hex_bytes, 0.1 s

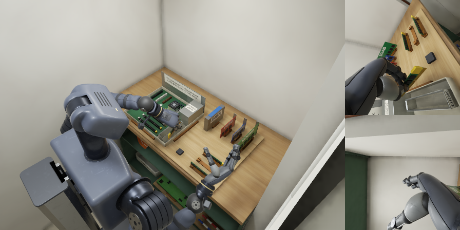R 170 747 540, -5 -68 73, 99 5 12, 96, tips 15 -12 123, 21 106 124, 4 106 125, -13 107 122, -28 104 102. L -5 967 838, 25 89 38, -86 2 51, 0, tips 15 -40 123, 23 -54 125, 6 -54 125, -10 -43 56, -22 -42 50. Base. Camera 1088, -1 72 69, 100 2 0

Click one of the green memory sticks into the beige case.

8008008008008008000008008008008008008008008008008008008008008008007AB89982B75F80E69EFFF800800800800800800800800800800800800800800800800800800
